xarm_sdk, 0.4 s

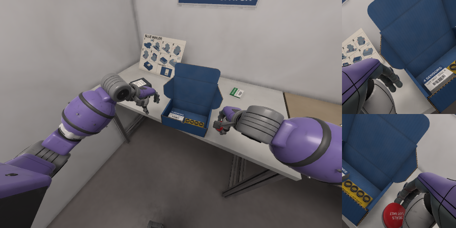R 460 -132 997, 14 0 -99, 99 -2 14, 44, tips 15 16 124, 24 76 125, 6 76 125, -10 43 56. L 513 194 998, 13 -4 -99, -95 29 -14, 63, tips 15 -7 124, 24 -86 125, 6 -85 126, -10 -40 66. Base. Head 12 47. Camera 132 17 1381, 67 14 -73, 21 -98 0
right.set_servo_cartesian([460.1, -131.8, 997.3, 172.1, -0.2, 88.7])
right.set_gripper_position(394)
right.move_thumb(14.6, 16.5, 124.4)
right.move_index(23.6, 76.2, 125.4)
right.move_middle(6.4, 75.7, 124.8)
right.move_ring(-9.9, 42.9, 55.7)
left.set_servo_cartesian([513.3, 194.5, 997.5, -172.1, -0.1, -106.9])
left.set_gripper_position(559)
left.move_thumb(14.7, -7.3, 124.4)
left.move_index(23.6, -85.5, 125.4)
left.move_middle(5.9, -85.3, 125.6)
left.move_ring(-10.0, -40.3, 66.0)
base.move(0.0, 0.0, 0.0)
head.move(12.1, 47.1)

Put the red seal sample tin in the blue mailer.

right.set_servo_cartesian([472.3, -118.1, 995.4, 173.1, 0.1, 87.7])
right.set_gripper_position(262)
right.move_thumb(14.6, 31.5, 122.4)
right.move_index(23.6, 69.2, 124.3)
right.move_middle(6.4, 68.7, 123.1)
right.move_ring(-9.9, 42.5, 55.9)
left.set_servo_cartesian([513.5, 194.5, 997.8, -172.1, -0.1, -106.9])
left.set_gripper_position(562)
left.move_thumb(14.7, -7.4, 124.4)
left.move_index(23.6, -85.3, 125.4)
left.move_middle(5.9, -85.5, 125.7)
left.move_ring(-10.0, -40.3, 66.1)
base.move(0.2, 0.0, 0.0)
